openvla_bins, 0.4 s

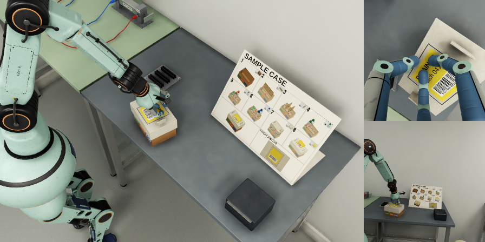R -80 -50 1406, 37 37 85, -78 62 7, 19, tips 0 -18 146, 15 7 146, -16 7 146. Base. Camera 1217, -1 -60 -80

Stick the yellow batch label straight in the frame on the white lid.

108 138 122 128 128 128 37 128 128 128 128 128 128 129 128 129 128 128 128
